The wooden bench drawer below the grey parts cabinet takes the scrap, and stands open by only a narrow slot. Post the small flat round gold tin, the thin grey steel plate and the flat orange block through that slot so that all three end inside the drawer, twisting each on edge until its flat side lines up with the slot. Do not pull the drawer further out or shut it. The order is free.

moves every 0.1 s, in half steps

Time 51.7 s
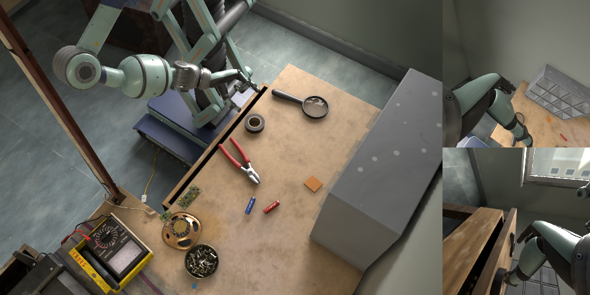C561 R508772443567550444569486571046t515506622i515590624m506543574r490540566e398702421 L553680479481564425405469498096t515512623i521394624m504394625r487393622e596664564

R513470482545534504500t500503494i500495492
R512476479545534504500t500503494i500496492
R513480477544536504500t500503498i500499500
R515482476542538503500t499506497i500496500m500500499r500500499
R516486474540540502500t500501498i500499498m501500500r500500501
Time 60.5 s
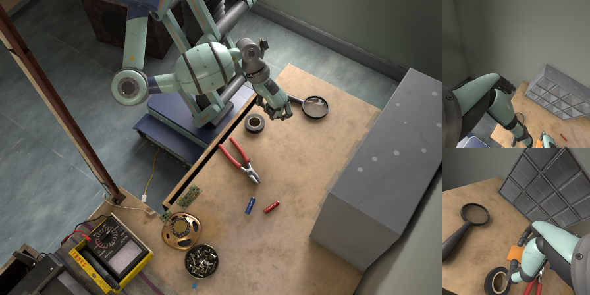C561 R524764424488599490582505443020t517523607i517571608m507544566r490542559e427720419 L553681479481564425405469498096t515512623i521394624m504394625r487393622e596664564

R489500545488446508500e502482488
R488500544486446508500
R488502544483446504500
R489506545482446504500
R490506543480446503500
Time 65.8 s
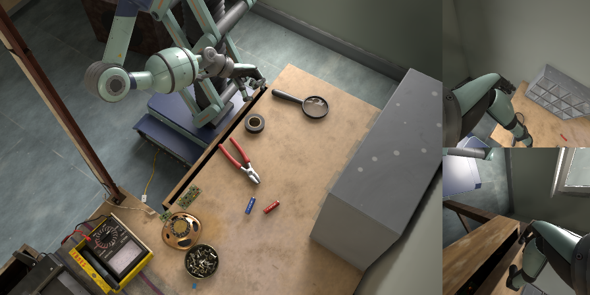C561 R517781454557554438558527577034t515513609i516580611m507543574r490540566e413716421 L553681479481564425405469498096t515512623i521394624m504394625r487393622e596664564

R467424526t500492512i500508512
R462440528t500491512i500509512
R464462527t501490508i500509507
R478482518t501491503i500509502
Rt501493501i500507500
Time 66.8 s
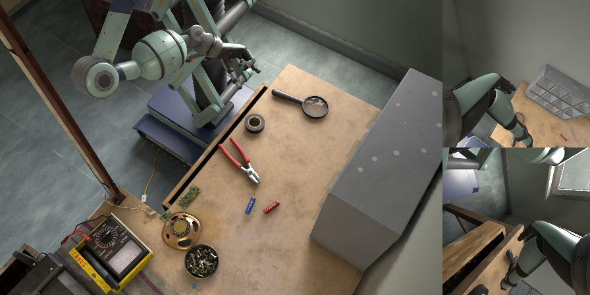C561 R509767460557554438558527577063t515493625i515600625m507543574r490540566e408710420 L553681479481564425405469498096t515512623i521394624m504394625r487393622e596664564

hold
hold
hold
hold
hold
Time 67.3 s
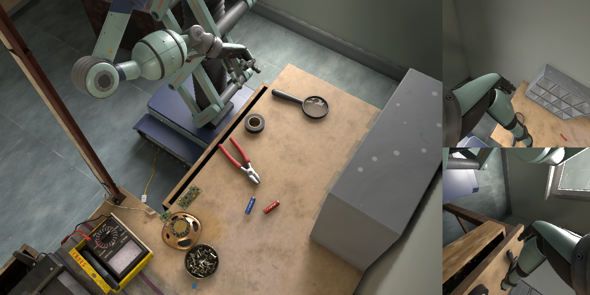C561 R509767460557554438558527577064t515493625i515600625m507543574r490540566e408710420 L553681479481564425405469498096t515512623i521394624m504394625r487393622e596664564

done
